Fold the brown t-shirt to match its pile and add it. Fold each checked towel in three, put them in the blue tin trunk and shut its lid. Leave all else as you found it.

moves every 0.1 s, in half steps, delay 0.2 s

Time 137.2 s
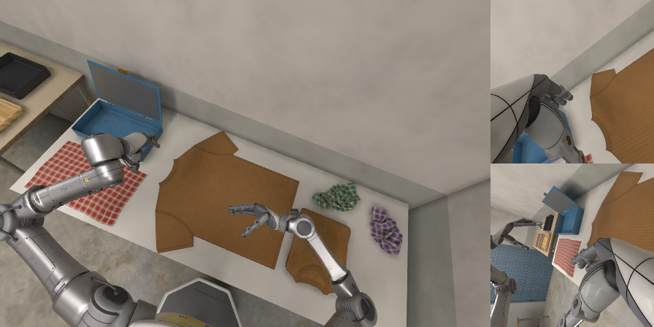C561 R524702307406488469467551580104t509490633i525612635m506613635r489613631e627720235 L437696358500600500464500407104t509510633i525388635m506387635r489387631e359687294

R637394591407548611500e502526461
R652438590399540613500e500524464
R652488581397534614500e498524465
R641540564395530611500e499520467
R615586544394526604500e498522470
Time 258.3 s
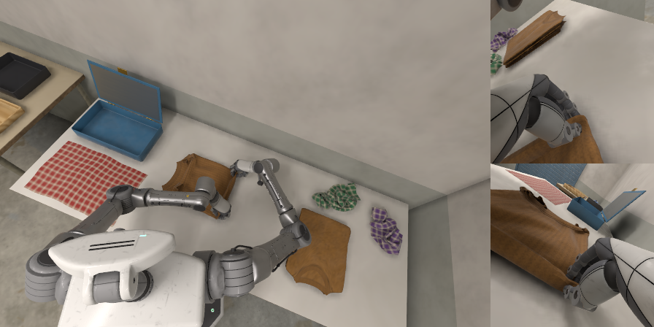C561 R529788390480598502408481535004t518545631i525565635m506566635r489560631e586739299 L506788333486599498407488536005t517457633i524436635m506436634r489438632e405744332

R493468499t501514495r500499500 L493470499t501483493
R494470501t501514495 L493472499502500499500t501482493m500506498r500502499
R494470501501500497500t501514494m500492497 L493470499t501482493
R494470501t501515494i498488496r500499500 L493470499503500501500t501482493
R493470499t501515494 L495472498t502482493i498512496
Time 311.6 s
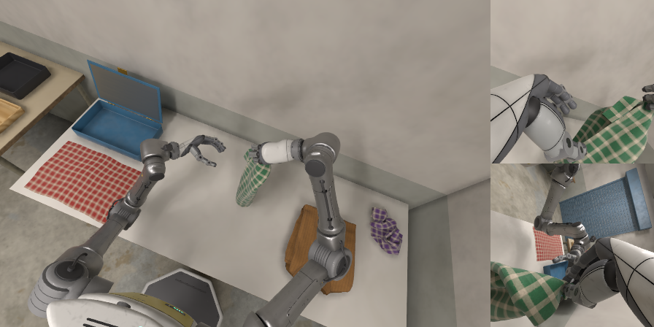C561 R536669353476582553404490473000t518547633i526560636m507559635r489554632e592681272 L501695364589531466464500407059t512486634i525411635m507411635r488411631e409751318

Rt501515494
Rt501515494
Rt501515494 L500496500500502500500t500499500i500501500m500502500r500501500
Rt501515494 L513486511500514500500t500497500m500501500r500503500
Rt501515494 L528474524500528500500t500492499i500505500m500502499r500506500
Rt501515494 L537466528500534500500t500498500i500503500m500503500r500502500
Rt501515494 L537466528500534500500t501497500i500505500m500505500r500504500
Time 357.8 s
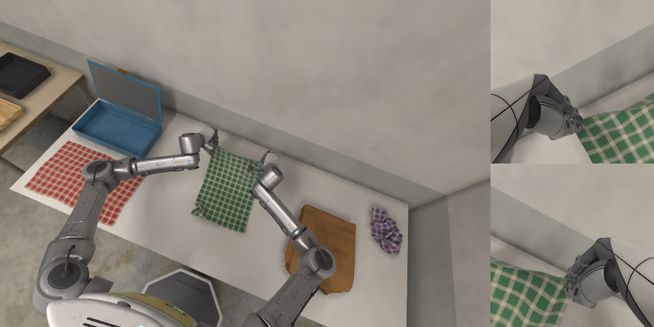C561 R557745387491597524538482591000t518548632i525561635m506558634r489556631e590704269 L497745410523597512468519407000t517455635i524444636m506447635r489449632e395712343

R510526524t501514494 L509526522t503477491
Rt501514494 L504510507504498498500t503477491
R499498498t501514494 Lt503477491
Rt501514494 L498496496t503477491
Rt501514494 Lt503477491
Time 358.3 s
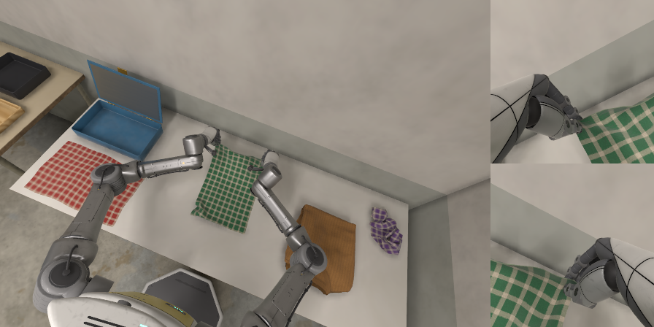C561 R559752393493596528539477589000t518548632i525561635m506558634r489556631e585710272 L499752416524596516469524408000t517455635i524444636m506447635r489449632e400717341

Rt501514494 Lt503477491
R500498500t501514494 Lt503477491
R500496500t501514494 L502498499t503477491
Rt501514494 Lt503477491
Rt501514494 Lt503477491
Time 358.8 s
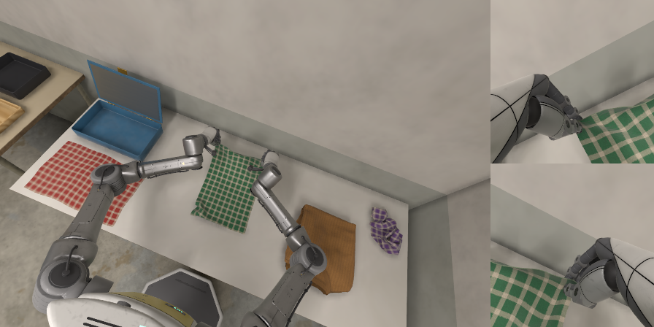C561 R559752393493596528539476589000t518548632i525561635m506558634r489556631e585711272 L499752416524596517469524408000t517455635i524444636m506447635r489449632e400717341

Rt501514494 Lt503477491
Rt501514494 Lt503477491
Rt501514494 Lt503477491
Rt501514494 Lt503477491
Rt501514494 Lt503477491 B502500500
Rt501514494 Lt503477491 B510500500
Rt501514494 Lt503477491 B522500499
Rt501514494 L502502504t503477491 B532500499
Rt501514494 Lt503477490 B536500499
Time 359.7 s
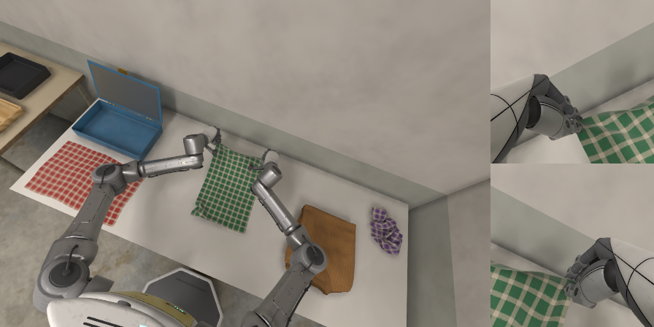C561 R560751394493596529539476589000t518548632i525561635m506558634r489556631e585710273 L500751417525595517469524408000t517455635i524444636m506447635r489449632e401717343

R501502502t501514494 Lt503477491 B534500499
Rt501514494 Lt503477491 B528500499
Rt501514494 Lt503477491 B518500500
Rt501514494 Lt503477491
Rt501514494 Lt503477491
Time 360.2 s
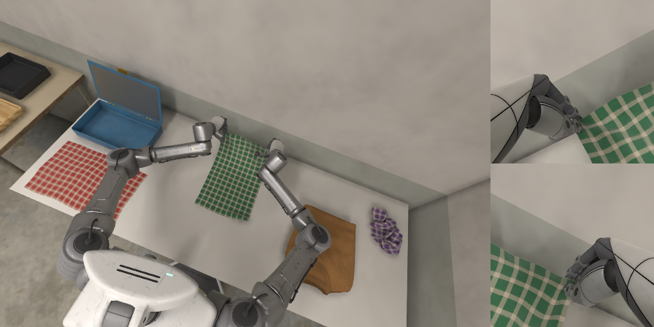C561 R567753412493596528539477589000t518548632i525561635m506558634r489556631e592710288 L508753435524596516469524408000t517455635i524444636m506447635r489449632e408717359

Rt501514494 Lt503477491
Rt501514494 Lt503477491
Rt501514494 Lt503477491
Rt501514494 Lt503477491
Rt501514494 Lt503477491
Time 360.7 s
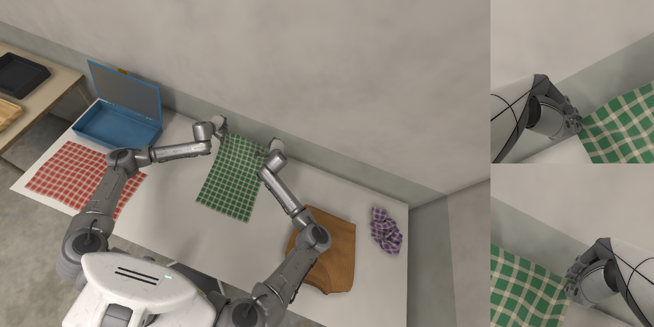C561 R567752411493596529539476589000t518548632i525561635m506558634r489556631e592710290 L507752435524595517469524408000t517455635i524444636m506447635r489449632e408717360

Rt501514494 Lt503477491
Rt501514494 Lt503477491
Rt501514494 Lt503477491
Rt501514494 Lt503477491
Rt501514494 Lt503477491
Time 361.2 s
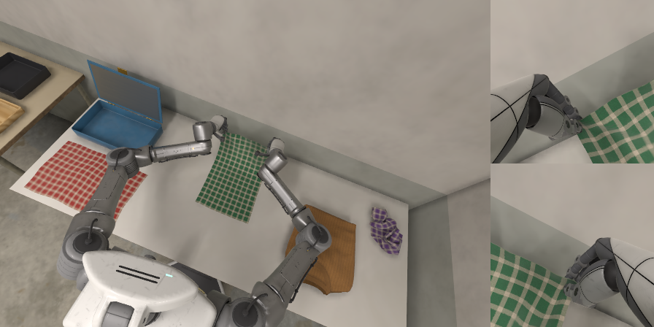C561 R567752412493596529539476589000t518548632i525561635m506558634r489556631e592710290 L507752435524595517469524408000t517455635i524444636m506447635r489449632e408717360

Rt501514494 Lt503477491
Rt501514494 Lt503477491
R495500487504500498500t501514494 L494500488504500498500t503477491
R489506470509502495500t501514494 L486506469510498497500t503477491
R484512456513502495500t501514494 L482512457512496496500t503477491
R484514452513502495500t501514494 L481516454512496494500t503477490
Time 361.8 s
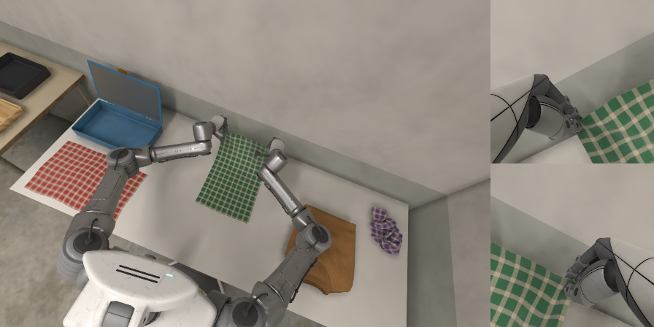C561 R567752412493596529539476589000t518548632i525561635m506558634r489556631e593711289 L508752435525595517469524408000t517455635i524444636m506447635r489449632e408718360

R483518455512502496500t501514494 L482520456512498496500t503477490
R483524459511502494500t501514494 L484524456510500497500t503477490
R484528461509502495500t501514494e500534470 L485528458510498497500t503477491e479536477
R483532459509502495500t501514494e499534471 L485532458510498497500t503477491
R483532459508502494500t501514494 L486534460511498499500t503477491
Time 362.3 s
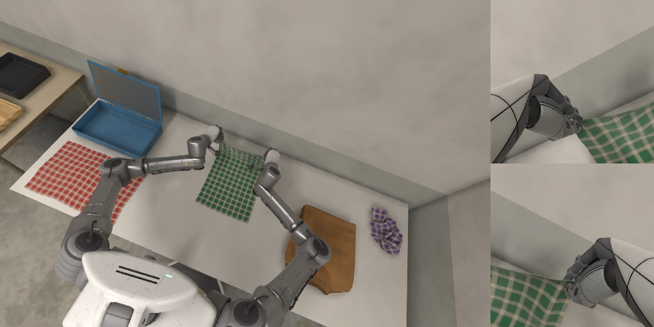C561 R563757400499592540539464585000t518548632i525561635m506558634r489556631e595722279 L503757424528592528472536411000t517456635i524444636m506448635r489449632e399728353

R484534461506500495500t501514494 L487534462509500500500t503476490
R483536464506500495500t501514494 L485536463509500500500t503476490
R484536465506502495500t501514494 L486534464509498500500t503476490
R485534467506502495500t501514494 L487532466509498500500t503476490
R487530466506500495500t501514494 L487530466508500498500t503476490
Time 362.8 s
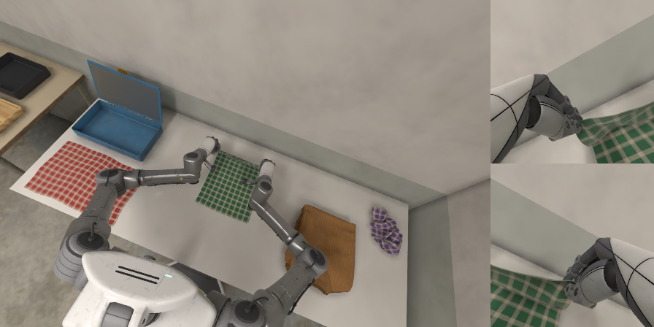C561 R560765391503589546538457582000t518548632i525561635m506558634r489556631e595731271 L499765415528589536474543414000t517456635i524444636m506448635r489449632e394738346

R487530466506500495500t501514494e494526476 L487532466509500500500t503476490e489526474
R487530466508502494500t501514494e493526477 L487532466509498500500t503476490e490524476
R488530468508502494500t501514494 L488530468509498500500t503476490
R489528470506500495500t501514494 L489528470509500500500t503476490
R488526472504500495500t501514494 L490526472506500499500t503476490
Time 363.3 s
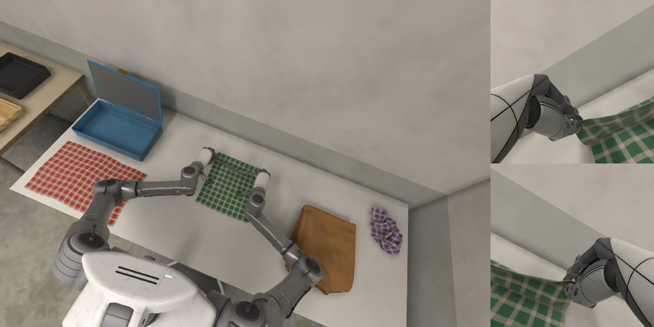C561 R556774382509585552537449578000t518548632i525561635m506558634r489556631e593740263 L496774405528585544475551418000t517456635i524444636m506448635r489449632e390746338

R490526476504500498500t501514494 L492526475504500500500t503476490
R491524478504500498500t501514494 L493524477504500498500t503476490
R492522480t501514494 L492522480504500498500t503476490
R493520481502500499500t501514494 L491520482t503476490
R494518483502500499500t501514494 L492518484t503476490
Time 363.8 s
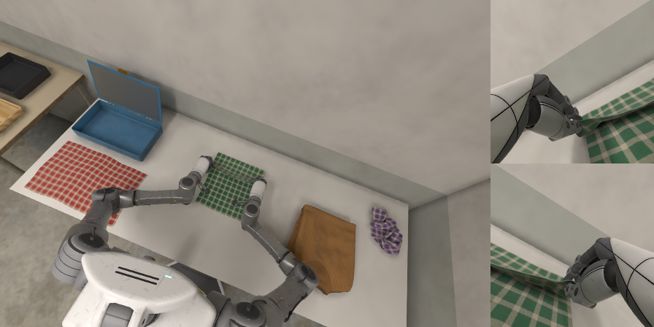C561 R554781376512583555535444575000t518548632i525561635m506558634r489556631e590746257 L493782399528582549476556421000t517456635i524444636m506448635r489449632e388752331

R494516485t501514494e495506494 L494516485502500499500t503476490
R495516487t501514494e495504496 L495516487t503476490
R497512490502500499500t501514494e496504497 L497512490t503476490
Rt501514494 Lt503476490
Rt501513494 Lt503476490
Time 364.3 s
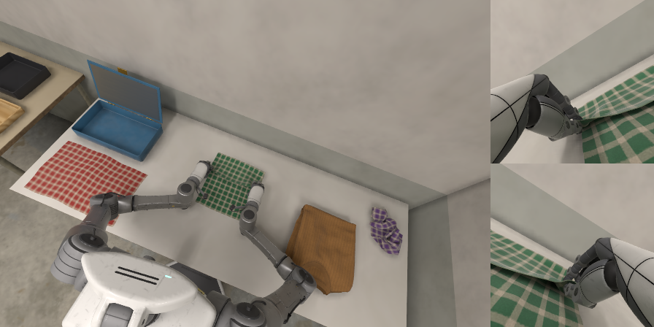C561 R552787372513582556535443575000t518548632i525561635m506558634r489556631e589748254 L492787395529581550476557422000t517456635i524444636m506448635r489449632e386755326

Rt501513494 L499498498t503476490
Rt501514494 Lt503476490
Rt501514495 L501498497t503476490
R503498496t501514495 L503498496t503476490
R504498495t501512496i498490497m500497499 L503498496t502479492i498513495m500504498r500499500
R502498495t500504498i499494498m500499499r500502500 L502498495t501489496i499506498m501499499r500495500
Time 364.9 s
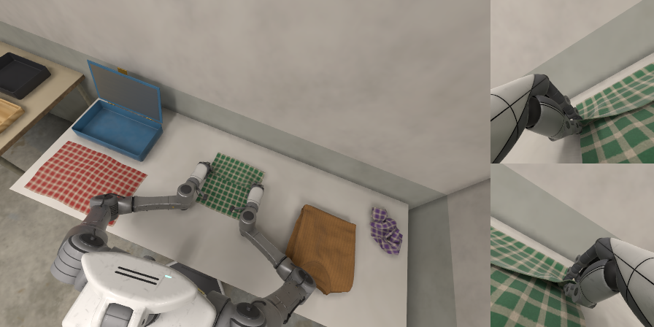C561 R552788371513581557535443574000t518548632i525561635m506558634r489556631e589749253 L492788394529581550476557421000t517456635i524444636m506448635r489449632e386755326

Rt499495501i500498499m500502500r500505500 Lt500500498i500497499m501493500r500492500
Rt499492502i500499500m501503501r500506500 L499498498t499505499i500494499m501492500r500492500
Rt498492502r500504500 Li500495499m500493501r500494500
Lt499505500i500496499
R499496498t499496500i500503500m500503500r500503500 Li500498500m500497500r500497500
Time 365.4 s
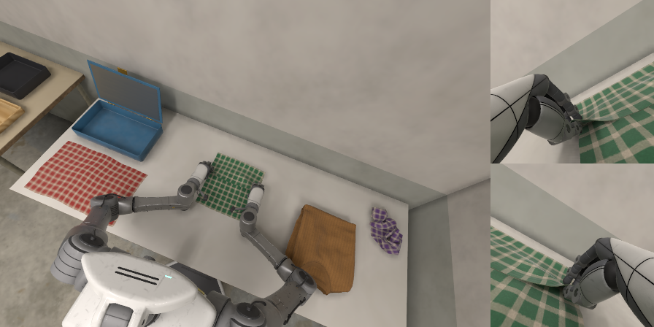C561 R552788371513581557535443574002t517542634i525561635m506561635r489561631e589749253 L492788394529581550476557421001t517458634i525440635m507441635r489441631e387756326

L499496498t500502500i500498500r500497500
R499494498 L499494498t499503501i500497501m500497500r500495500
Rt500497500i500503500m500503500r500503500 L499494498t499503500i500497500m500497500
R499494498i500503500 L499494498t499504500i500497500m500497500r500496500e502494508
R499494498t499496500i500505500m500504500r500504500 L498494496t499504500i500496500m500496500r500496500
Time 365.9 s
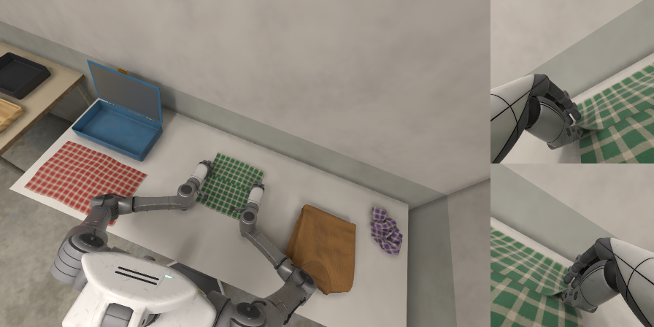C561 R552787370513581557535443574011t516537634i525564635m507564636r489564631e589749253 L492787394529581550476557421011t516463634i525436635m507436635r489435631e387756326

R498492496t500498500i500502500m500502500r500502500 L497492495t500502500i500498500m500498500r500498500
R497490490498500501500t499497500i500503500m500503500r500503500 L497492490498500501500t500503500i500497500m500497500r500498500
R494486483496500502500 L494488485497500504500m500497500r500498500
R491484478492500502500t500497500i500503500m500503500r500503500 L491484478494500505500t500502500i500497500
R488482472489500501500 L487480471491500505500t500502500m500498500r500497500
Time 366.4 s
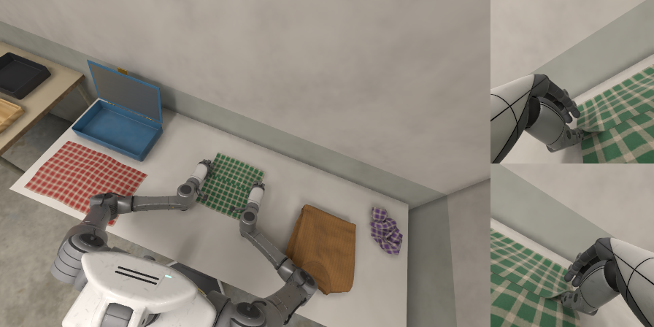C561 R552785369512582556535444575020t516533634i525568635m507568635r489569631e590748252 L492786393528582550476556421020t516468634i525431635m507431635r488431631e386755326

R488480468489498501500t500498500i500502500m500502500r500502500e514486497 L487480466491500505500i500498500r500498500
R490484472492498502500e512488498 L491484473494502505500m500499500
R494490485496500500500e505494502 L495490487t500501500
Re500498504 L498496496498500501500
hold
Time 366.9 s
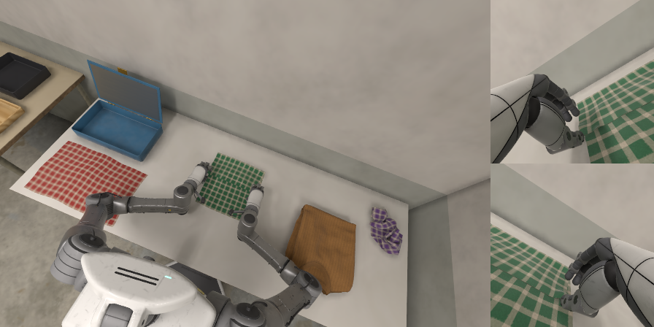C561 R549782362511586550535450579025t515530634i525571635m507571636r489572631e593746250 L489782386525586544473550418025t515470634i525428635m507429635r488428631e383754326

hold
R492490480492500502500t500499500i500501500m500501500r500501500 L492488480494500505500t500501500i500499500m500499500r500499500
R484482461483498502500 L484480461485500510500t500502500i500498500m500498500r500498500e491486514
R481480454479498502500t500498500i500502500m500502500r500502500 L482480453481502512500e490482516
R481484454477498503500i500501500 L482486453481502512500t500502500e494486514
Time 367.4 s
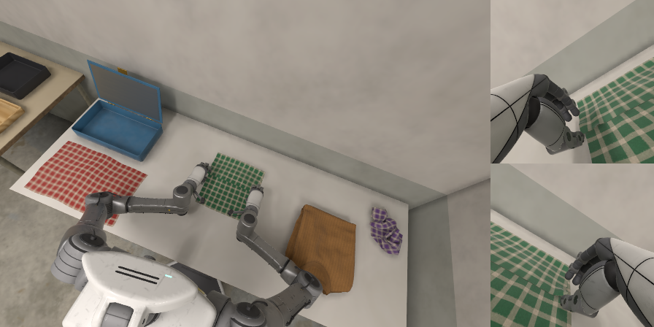C561 R548781360510588546536454581026t515530634i525572635m507572636r489572631e593745250 L488781383523588541472546416026t515471634i525428635m507428635r488427631e382753327

R483488455477498503500t500498500i500502500m500502500r500502500 L482490456481502515500i500499500m500499500r500499500
R484492456477500503500 L484492456480502513500t500502500i500498500m500498500r500499500
R482496457478500505500t500498500i500502500m500502500r500502500e507486510 L485494458481500512500r500499500
R481500458478500505500r500501500 L485500458481500512500r500499500
R484502461478500505500r500501500 L486504460480500513500r500499500
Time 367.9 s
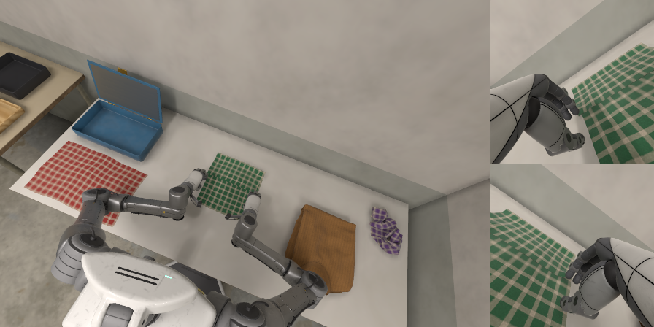C561 R544778347507596527536472589031t515527634i525574635m507574636r489575631e596742250 L483778371513596524466528410032t515473634i525425635m507425635r488425631e380750330

R485504463478500505500t500499500i500501500m500501500r500501500 L486506460480500513500t500501500i500499500m500499500r500499500
R485508463478500505500t500499500 L487508462480500510500r500499500
R484512465478498505500 L487512466482500509500e505496504
R489508479 L491508478488500506500
hold
